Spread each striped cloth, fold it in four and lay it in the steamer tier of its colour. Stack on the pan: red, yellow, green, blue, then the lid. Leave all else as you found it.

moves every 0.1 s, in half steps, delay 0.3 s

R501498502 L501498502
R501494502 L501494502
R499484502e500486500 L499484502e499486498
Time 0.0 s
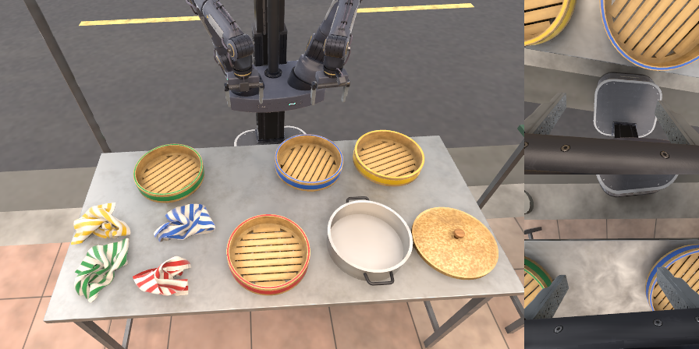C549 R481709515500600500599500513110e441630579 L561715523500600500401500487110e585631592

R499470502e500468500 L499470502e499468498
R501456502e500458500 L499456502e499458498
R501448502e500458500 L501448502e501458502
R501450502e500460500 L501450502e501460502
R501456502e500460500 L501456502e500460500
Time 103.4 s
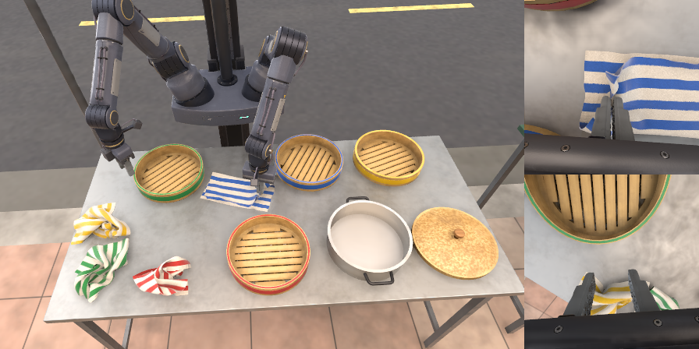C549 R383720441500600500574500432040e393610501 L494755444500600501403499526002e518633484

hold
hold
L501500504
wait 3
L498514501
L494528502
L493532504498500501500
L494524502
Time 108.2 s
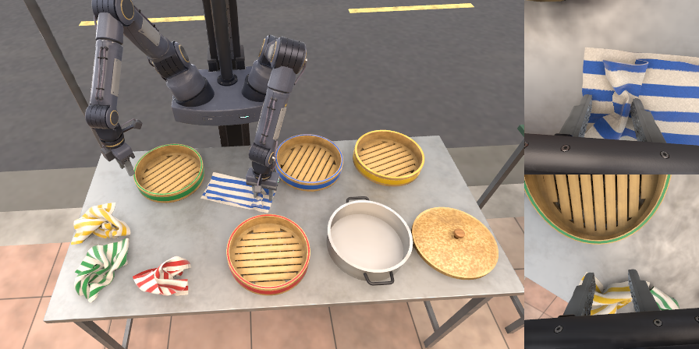C549 R383720441500600500574500432040e393610501 L496764444500600500403500526047e518639480

hold
L501504502501500502500
hold
hold
hold
hold
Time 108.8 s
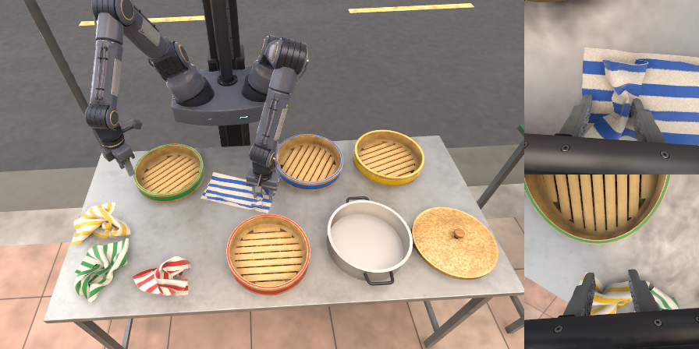C549 R383720441500600500574500432040e393610501 L496764444498600500404498526048e519639480

hold
L501506504500500500495
hold
L501504504500500500490
L501504504500500500490
L502504501502500499493
hold
L503506503500500500493
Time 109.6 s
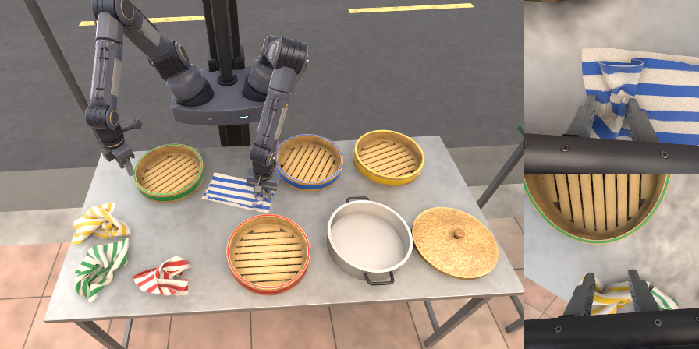C549 R383720441500600500574500432040e393610501 L496764444498600500404498526037e519639480

hold
L503504503500500500494
hold
L503506503502500499494
hold
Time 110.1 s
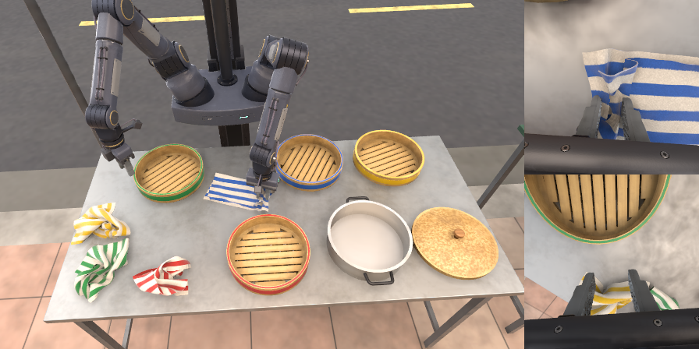C549 R383720441500600500574500432040e393610501 L496764444498600500404498527018e519639480

L501504504500498500495
hold
L501506504500500500497
hold
L501504504
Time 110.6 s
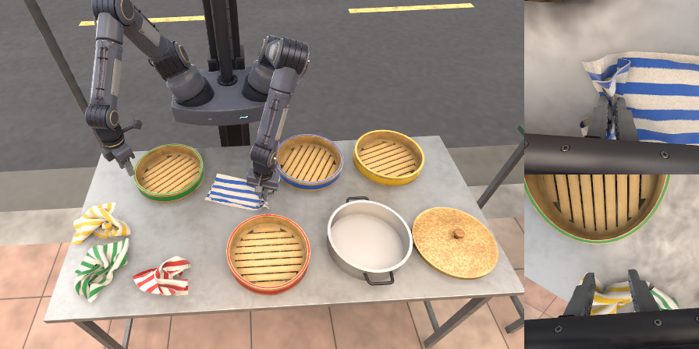C549 R383720441500600500574500432040e393610501 L496764444498600500403498526008e520639480

hold
hold
L501506504
hold
hold
hold
L501504504
hold
hold
L501506504
hold
hold
hold
L501504504
hold
hold
L501506504
hold
hold
hold
L501504504
hold
hold
L501506504
hold
hold
hold
L501504504
hold
hold
L501506504
hold
hold
hold
L501504504
hold
hold
L501506504
hold
hold
hold
L501504504
hold
hold
L501506504
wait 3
L501504504
hold
hold
L501506504
hold
hold
L499486502
L499474504501500498500
L495468506
L495468504501500498500
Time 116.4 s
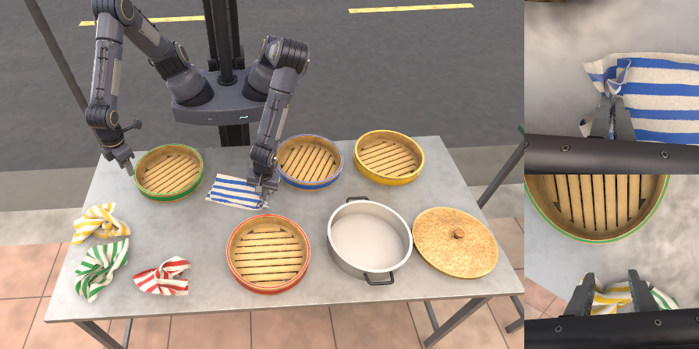C549 R383720441500600500574500432040e393610501 L496764444498600500403498526004e520639481

L492468502
L491472505499500498500
L489474505
L489478505
L483478505
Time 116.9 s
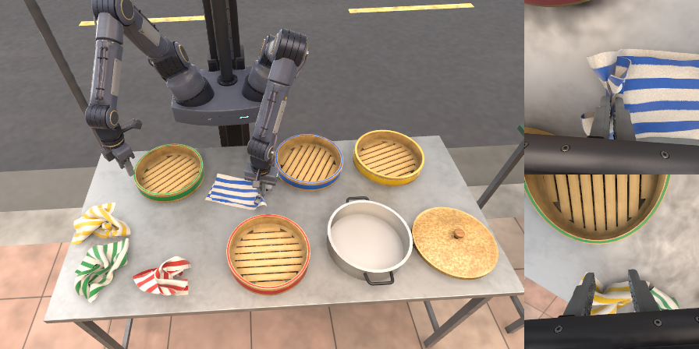C549 R383720441500600500574500432040e393610501 L495756445499600501403499526004e518633484

L477480507
L474482510
L472482510
L470484511
L469488509
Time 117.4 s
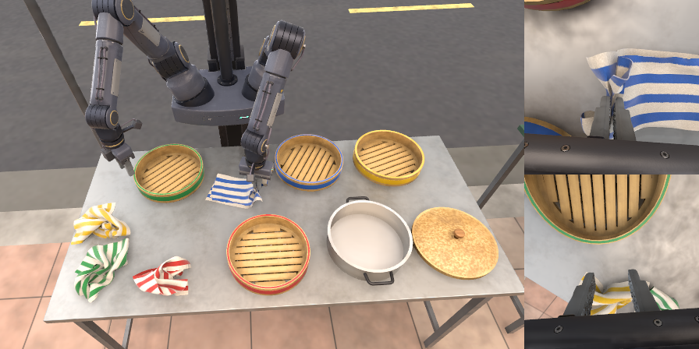C549 R383720441500600500574500432040e393610501 L490750446500600501403500526004e515629487

L483494505
L495496504
L501498502
hold
hold
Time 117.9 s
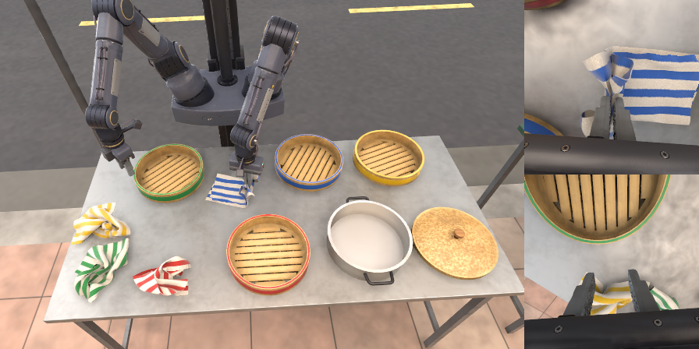C549 R383720441500600500574500432040e393610501 L483747448500600501403500526004e512627488

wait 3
L487500506499500496500
L473500508497500490500
L465500508497500488500
L467500509497500488500
L469502509495500489500
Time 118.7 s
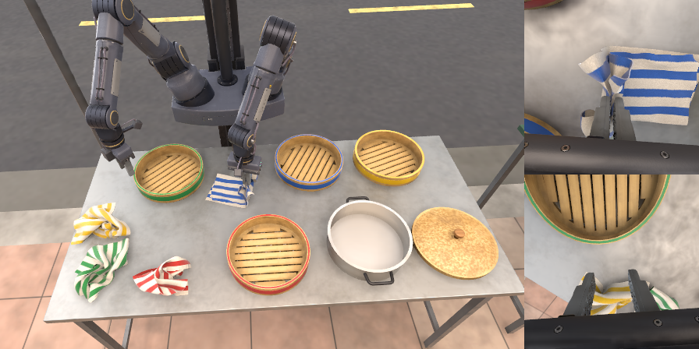C549 R383720441500600500574500432040e393610501 L480747449503600500404503526004e507627488

L469504509495500489500
L467508509497500488500
L469510507497500488500
L471516506497500488500
L471522508497500490500
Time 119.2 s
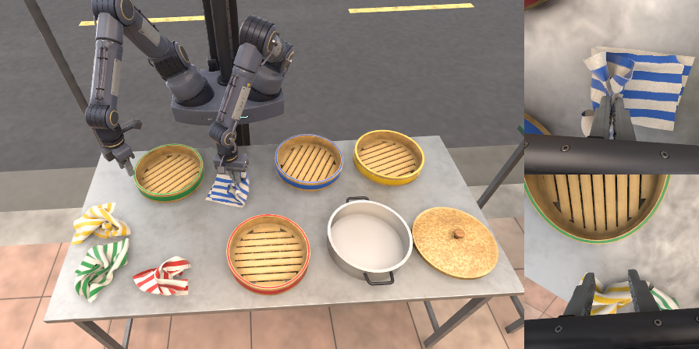C549 R383720441500600500574500432040e393610501 L472748450513599496404513526004e495627490

L475524507497500490500
L479524508497500490500
L483520507498500494500
L485518506
L487518506
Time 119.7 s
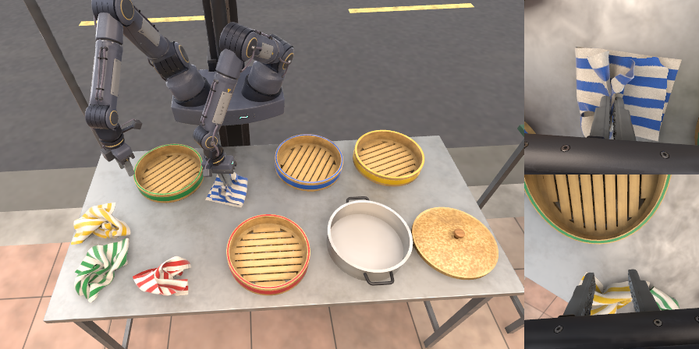C549 R383720441500600500574500432040e393610501 L463755452524597494406525525004e479634491

L489518505
L491516505
L495516504
L499510502
hold
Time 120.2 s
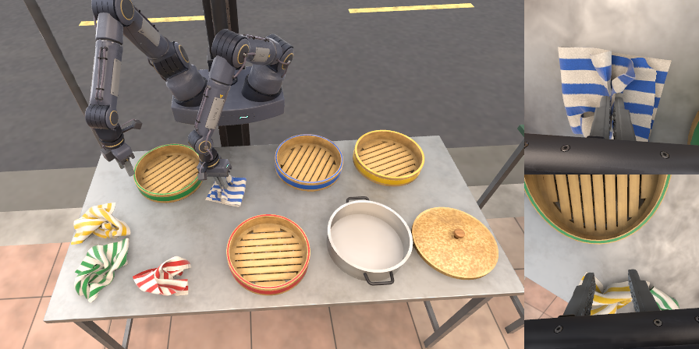C549 R383720441500600500574500432040e393610501 L460760453525597494407526525004e475638490

hold
L501498502
L501498502500500500507
hold
L501498502498500501518
L501496502
L501494504500498500511
L501490504502498506500
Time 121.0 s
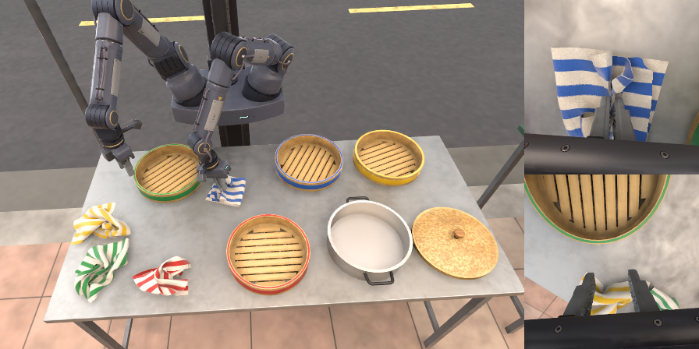C549 R383720441500600500574500432040e393610501 L459761453525597494407525525007e474639490

L497486503503500516503
L495480504504500522500
L495472504507500523500
L491464505507500523500
L491462505506500521500
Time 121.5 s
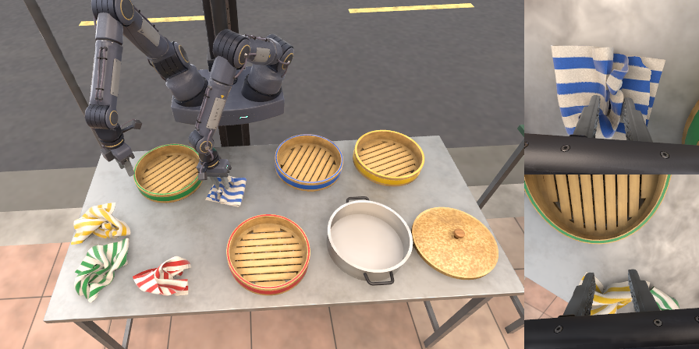C549 R383720441500600500574500432040e393610501 L458759454517598495405518525028e480636489

L494472502504502513500
L501488502502500506503
hold
hold
hold
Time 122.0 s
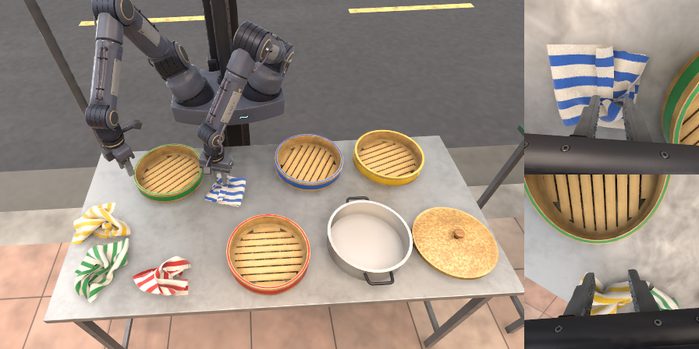C549 R383720441500600500574500432040e393610501 L456751454500600500403500526028e492631488

hold
L501500502
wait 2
L529502494500506500484
L555506488500510500469
L553510489500510500500
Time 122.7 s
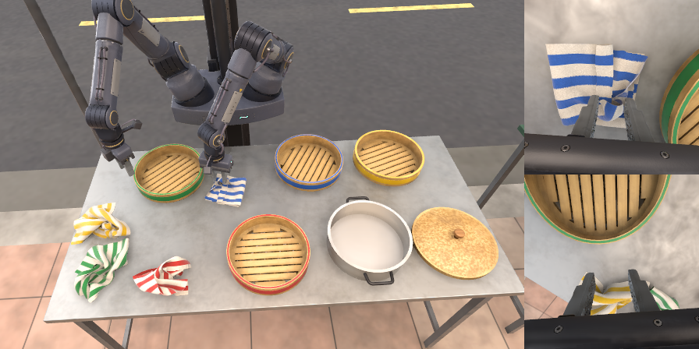C549 R383720441500600500574500432040e393610501 L456751454500600500403500525031e492631488

L540512493500510500500
L524516497
L514520498500502500500
L508524500
L506526500
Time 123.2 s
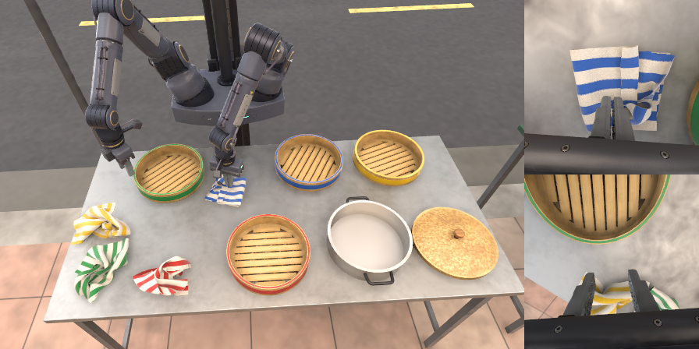C549 R383720441500600500574500432040e393610501 L467754451500600500406500533000e500632485

L504530501
L502530501
L502520501
hold
hold
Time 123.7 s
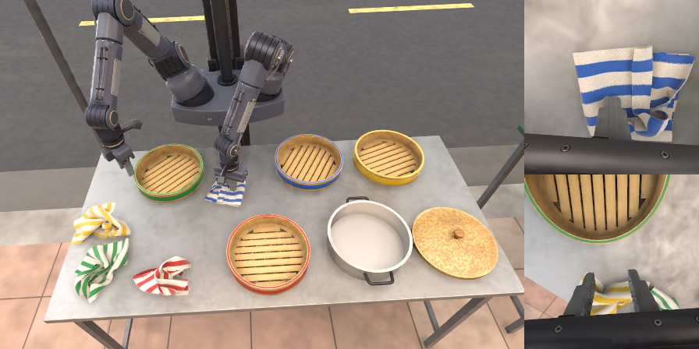C549 R383720441500600500574500432040e393610501 L469761451500600500406500534000e498638482

hold
hold
L501500502
hold
L501502502
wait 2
L501500502
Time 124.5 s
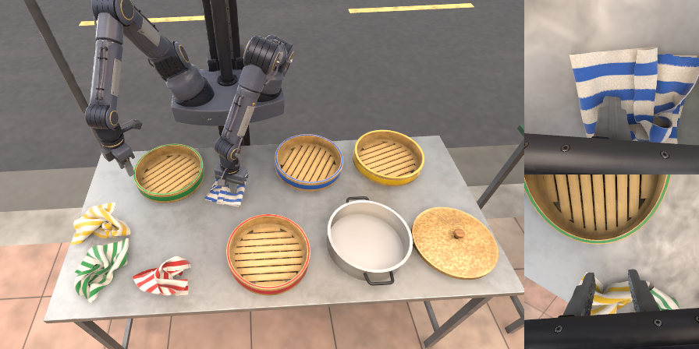C549 R383720441500600500574500432040e393610501 L469763451500600500406500534000e498639481

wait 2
L502500501500500500513
L499500502
L492500507500500500525
L488498508
L488498508501500502538
L487500506
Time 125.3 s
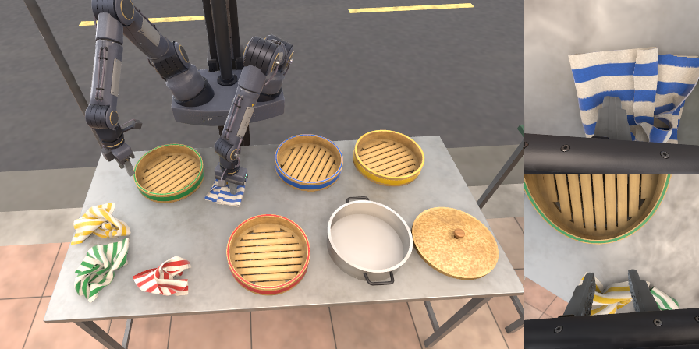C549 R383720441500600500574500432040e393610501 L468764451500600500406500534000e497639481

L487500506498500501527
L487500506
L488500508501500502513
L488500508
L490500507500500500513
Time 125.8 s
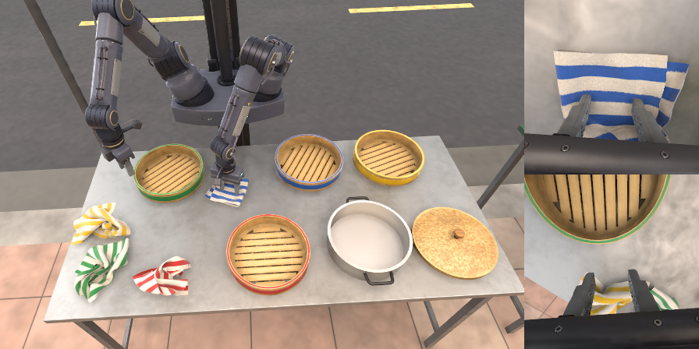C549 R383720441500600500574500432040e393610501 L464764453500600500406500534050e494639482

L485500506
L487500506501500502512
L488500508
L490502507
L491500505
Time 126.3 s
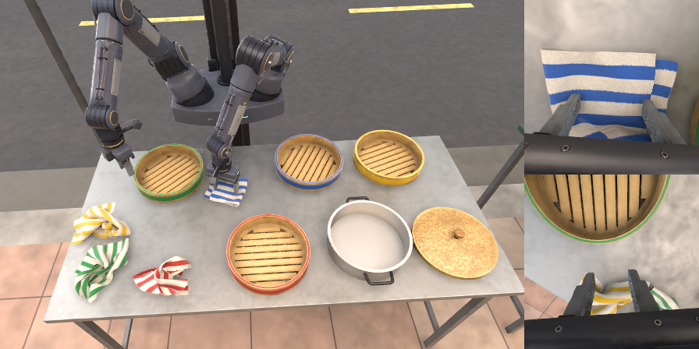C549 R383720441500600500574500432040e393610501 L460764454499600500406499534088e492639482

L497500503
hold
hold
L502484501
L503468503500500500500
L505466503
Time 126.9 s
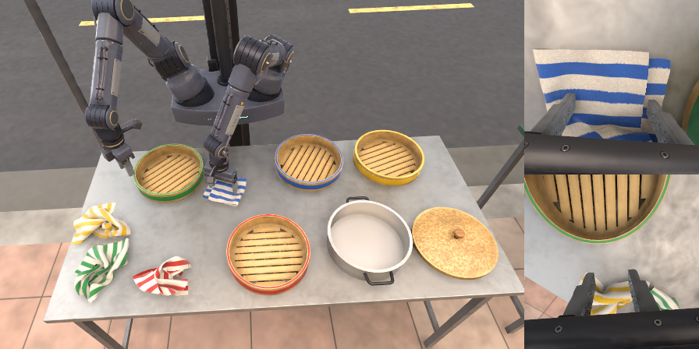C549 R383720441500600500574500432040e393610501 L458764455499600500406499533088e491639483

L506470500499500498484
L515478500499494498500
L524482497500486500468
L539488491500484500500
L552488487500484500460
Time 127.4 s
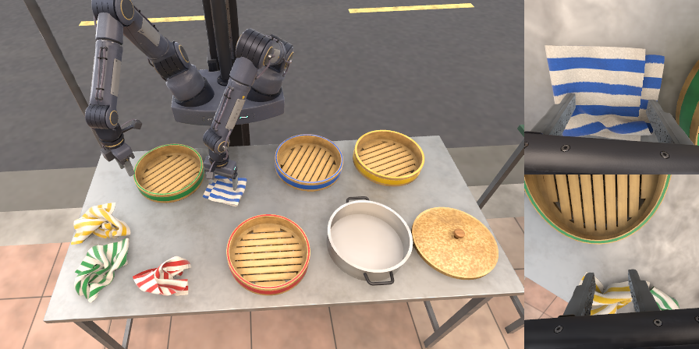C549 R383720441500600500574500432040e393610501 L459757455500600500406500533088e493634485

L564492484500482500470
L566494483498484501500
L543496492500490500500
L514498498
hold
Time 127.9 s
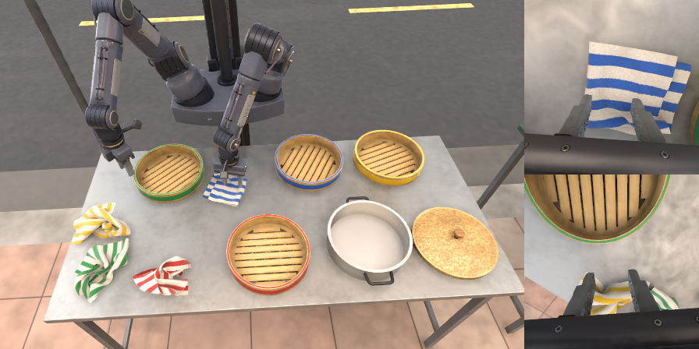C549 R383720441500600500574500432040e393610501 L472754451500600500402500518040e502631486

hold
L495508504499506502500
L488516503500510506504
L488520503500512506500
L492520502500510506500
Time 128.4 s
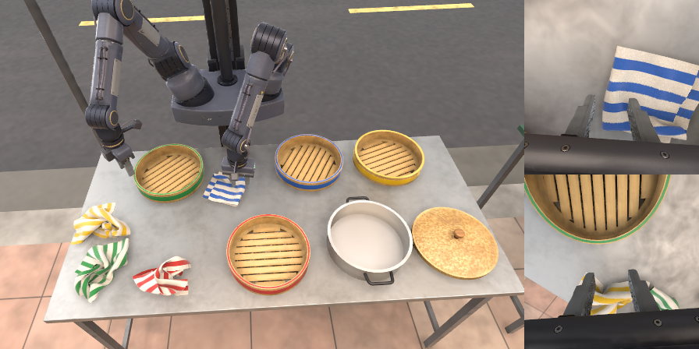C549 R383720441500600500574500432040e393610501 L475754450499600500401499516040e504631485

L497520503501506504500
L501520502
L501520502
L501518502
L502510501
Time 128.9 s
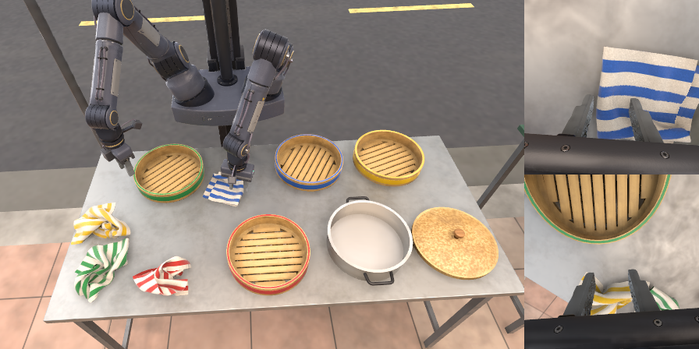C549 R383720441500600500574500432040e393610501 L473760450495600501403495524044e505636482

L502502501
hold
hold
L501500502
L501502502
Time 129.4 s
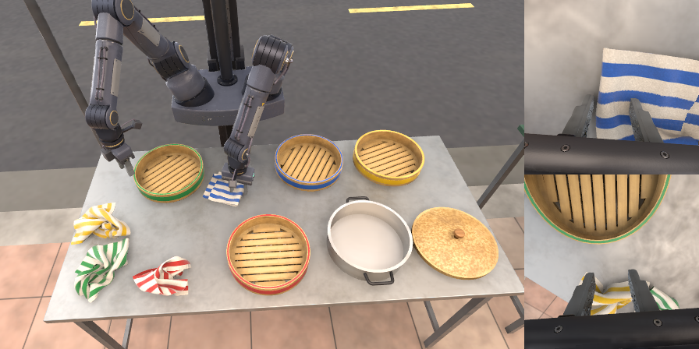C549 R383720441500600500574500432040e393610501 L473763450495600501403495524044e504638481

L501504502
L501504502
L501504502
L501504502
L501504502
hold
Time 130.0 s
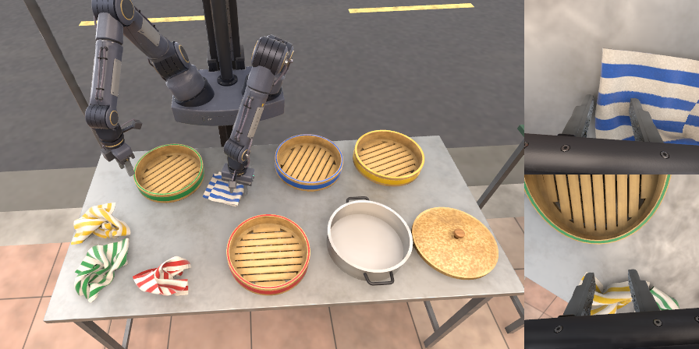C549 R383720441500600500574500432040e393610501 L473764450495600501403495524043e504639480

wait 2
L501504502500500500494
L497504503
L495504504500500500489
L491502505
L493502504499500502486
L495502504
L497504503501500502494
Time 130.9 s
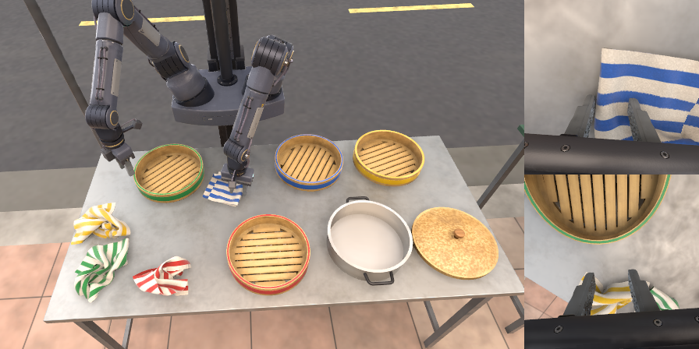C549 R383720441500600500574500432040e393610501 L472764451494600501403494524032e503639480

L493504504
L495502506500500500494
L493502506500500500500
L495504504500500500494
L493504504
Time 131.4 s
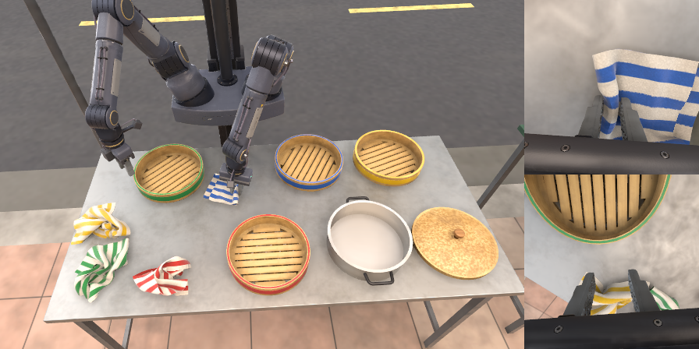C549 R383720441500600500574500432040e393610501 L470764451493600501403493524015e503639480

L495504506500500500494
L499504504500500500494
L501504504500500500495
L501504504500500500495
L501504504500500500495
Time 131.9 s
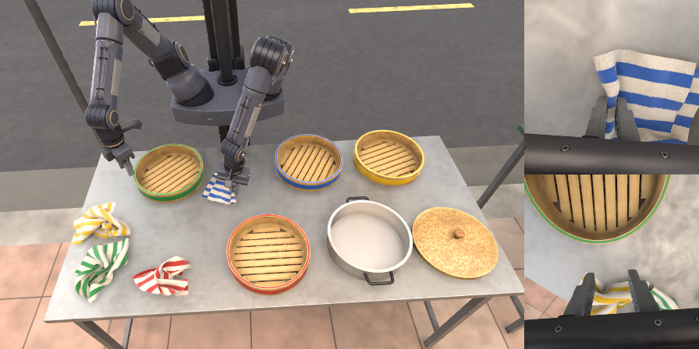C549 R383720441500600500574500432040e393610501 L469764451493600501403493524010e502639480

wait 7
L491486505499500498500
L481474506501500496500
L477466507501502496500
L481462506499500496500
L487460506498500494500
L491458505
L493456506501500496500
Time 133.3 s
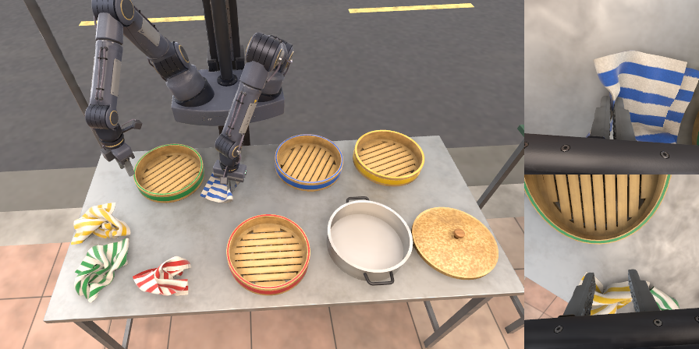C549 R383720441500600500574500432040e393610501 L465758452495600501403495524004e499634484

L497454505501500496500
L501448504499500496500
L503444503
L507438504
L512434505
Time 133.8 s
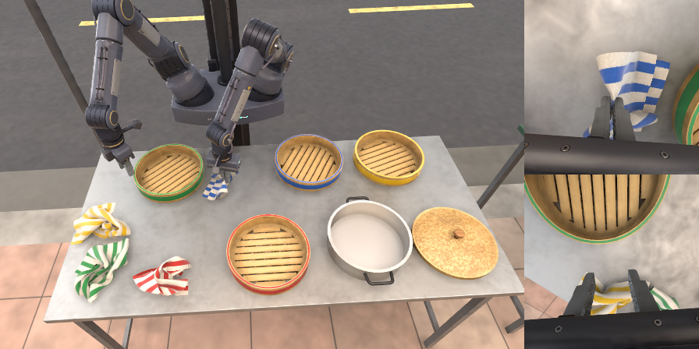C549 R383720441500600500574500432040e393610501 L463746453500600501403499524003e498626490

L514436504
L514440504
L514452506
L516466506
L521478507500498500500
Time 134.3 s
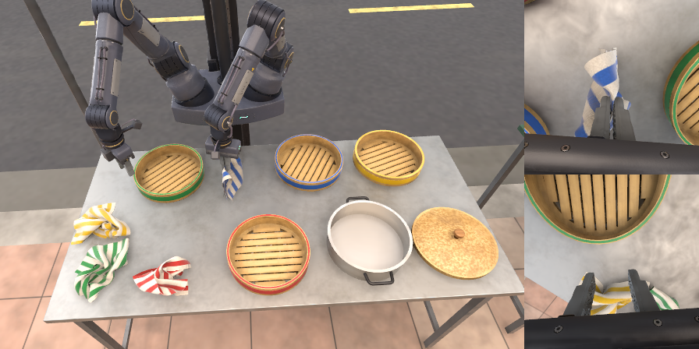C549 R383720441500600500574500432040e393610501 L465729454500600500403500524004e504617498

L524486510500496500500
L529492514500494500500
L534492517500494500500
L539492520500494500500
L543492521500494500500
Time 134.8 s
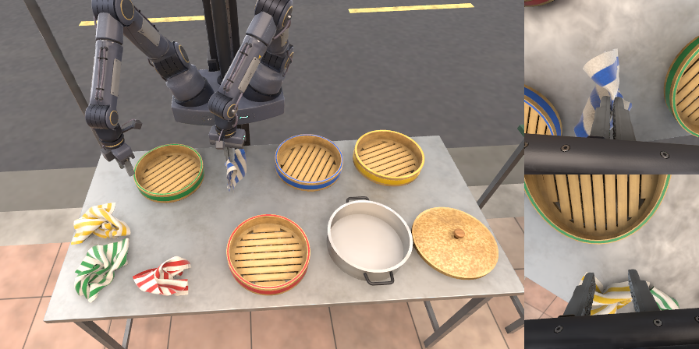C549 R383720441500600500574500432040e393610501 L470722455500600500402500522004e509613502

L549494525500494500500
L552494529500494500500
L555494530500494500500
L559494533500494500500
L566496535500494500500
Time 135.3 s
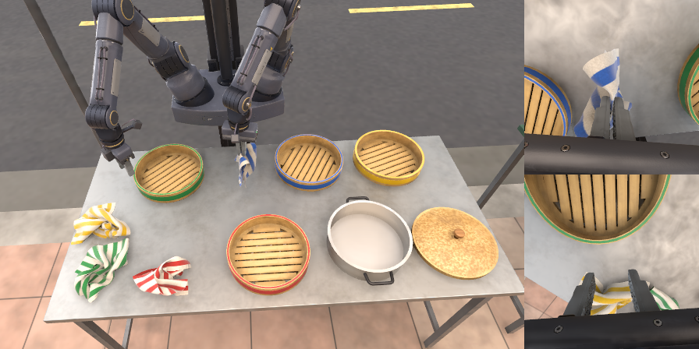C549 R383720441500600500574500432040e393610501 L482721461500600500401500516004e517608509

L569496538500496500500
L572496540501496498500
L575496543499494498500
L579496544500494500500
L584498546500494500500
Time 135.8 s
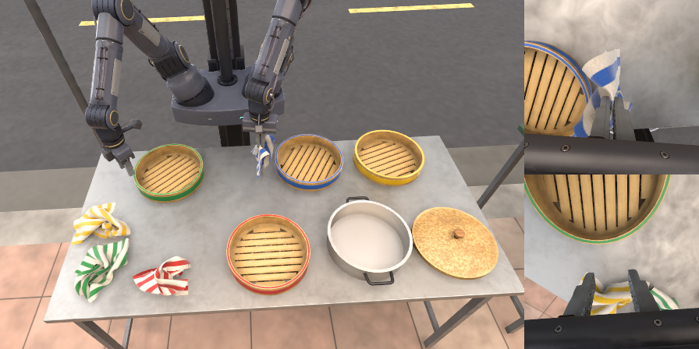C549 R383720441500600500574500432040e393610501 L499720470500600500401500511003e527604519

L584498546500494500500
L580498546500494500500
L551498531
hold
hold
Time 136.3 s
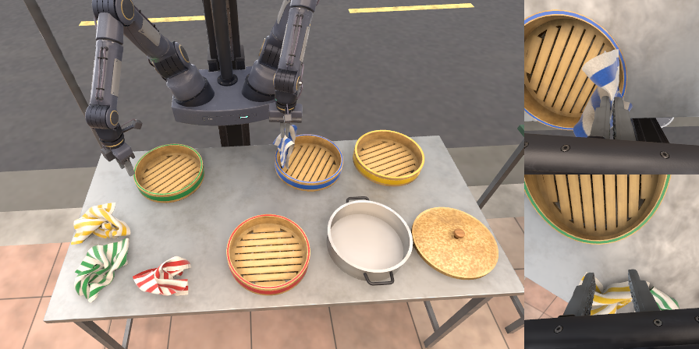C549 R383720441500600500574500432040e393610501 L521719482500600500400500506003e537602534

hold
hold
hold
hold
hold
